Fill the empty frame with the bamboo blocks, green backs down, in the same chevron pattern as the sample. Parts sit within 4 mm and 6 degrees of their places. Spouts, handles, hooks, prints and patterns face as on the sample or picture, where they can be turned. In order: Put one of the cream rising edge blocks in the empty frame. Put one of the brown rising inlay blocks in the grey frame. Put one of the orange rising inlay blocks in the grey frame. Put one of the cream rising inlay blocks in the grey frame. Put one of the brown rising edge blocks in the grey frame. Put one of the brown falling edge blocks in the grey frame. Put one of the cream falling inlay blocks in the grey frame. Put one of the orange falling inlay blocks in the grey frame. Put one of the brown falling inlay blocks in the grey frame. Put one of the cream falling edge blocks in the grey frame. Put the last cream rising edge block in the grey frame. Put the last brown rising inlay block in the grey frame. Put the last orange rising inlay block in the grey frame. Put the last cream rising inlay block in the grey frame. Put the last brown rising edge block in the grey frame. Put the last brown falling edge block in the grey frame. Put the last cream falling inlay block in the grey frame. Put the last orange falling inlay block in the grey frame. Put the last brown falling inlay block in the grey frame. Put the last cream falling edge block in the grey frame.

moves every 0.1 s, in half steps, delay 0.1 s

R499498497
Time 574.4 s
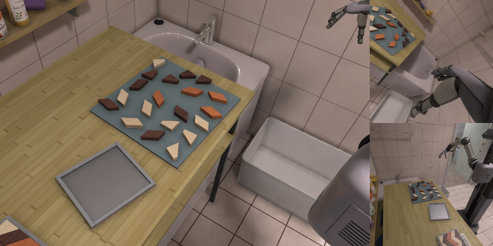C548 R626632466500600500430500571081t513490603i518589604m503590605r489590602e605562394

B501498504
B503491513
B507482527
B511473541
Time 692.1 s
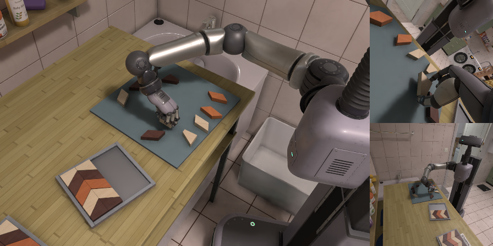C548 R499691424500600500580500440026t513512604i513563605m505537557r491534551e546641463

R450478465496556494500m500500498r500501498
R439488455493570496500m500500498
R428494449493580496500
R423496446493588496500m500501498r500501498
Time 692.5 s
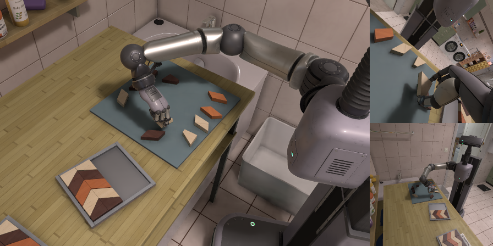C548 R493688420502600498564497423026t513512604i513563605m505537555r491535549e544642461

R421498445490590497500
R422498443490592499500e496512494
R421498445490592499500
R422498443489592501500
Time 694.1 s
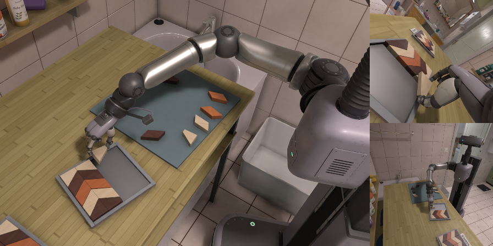C548 R454691393486598486427480434026t513512604i513563605m505538553r491536547e539638452

hold
hold
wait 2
R499510496499500502500
R499522496
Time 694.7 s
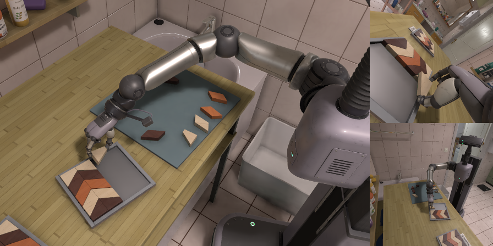C548 R454692393485598487426480435026t513512604i513563605m505538553r491536547e538637452

R499528496
R499526497
R497518497
R494510498
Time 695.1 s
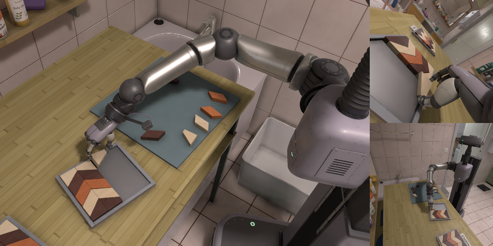C548 R453695392485598487426480435026t513512604i513563605m505538553r491536547e538639452

R496504499500498500500
hold
R501500498
hold
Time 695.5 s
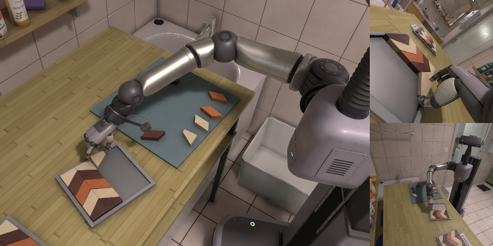C548 R453697392485598486427480435026t513512604i513563605m505538553r491536547e538641451

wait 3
R501498498t500506499i501494499
R501496498t500501500i500499500
R499496496t500499500i500502500
R499494496t500497500i500503500
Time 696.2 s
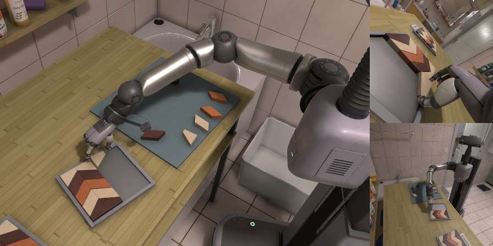C548 R453697392485598486427480435028t513511604i513564605m505538553r491536547e537641451

R501488498t500496500i500504500
R504482499t500496500i500506500m500499502r500499502
R508470502500498500500t500499500i500504500m500500505r500499504
R513462506501494498500t500501500m500500505r500499505
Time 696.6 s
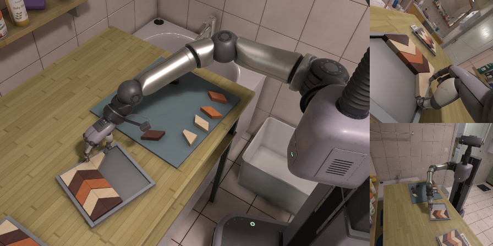C548 R452696392485598486427480435033t513507604i513568606m505537553r491535548e537640451

R525456514503486497500m500500505r500499505
R541456522506474496500m500500504r500499504
R564464535508460494500m500499504
R585474550511448493500
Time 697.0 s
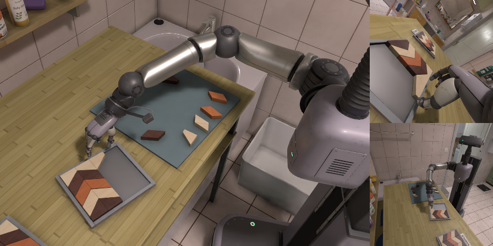C548 R455690394487598487430481431033t513508604i513570605m505537560r491534554e539638454

R606488563513434492500r500500501e545516563
R620498570516426490500e551516563
R623508569518424491500e549516556
R616516565517428493500e543510548
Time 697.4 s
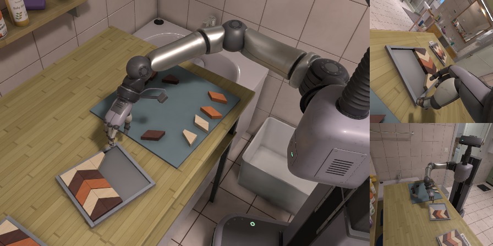C548 R469687403494599490454489412033t513508604i513570605m505536562r491534555e546639463

R598522555514438494500e535510534
R578528544512450495500e526508525
R557526531509464497500e518512516
R538524519507476498500e511512510
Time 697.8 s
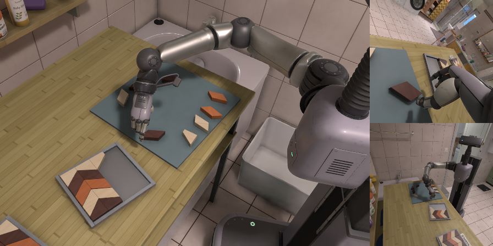C548 R486691413499600498488498401033t513508604i513570605m505536562r491534555e553641470

R522514509504486499500e508504507
Re505500504
hold
R503500499
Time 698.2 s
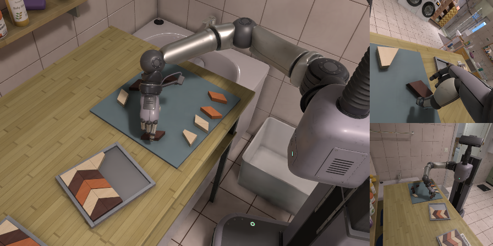C548 R490693415500600500496500400033t513508604i513570605m505536562r491534555e554642471

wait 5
R501500496
hold
hold
hold
R501508498t500504500i500496500
R500518500t500505500i500495500
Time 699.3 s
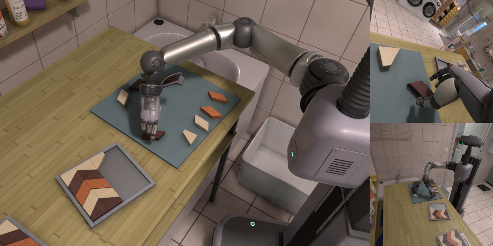C548 R490694415500600500497500400033t513508604i513570605m505536562r491534555e554641471

R500522500t500505500
R500520500t500504500i500495500
Rt500504500i500495500
Rt500504500i500495500
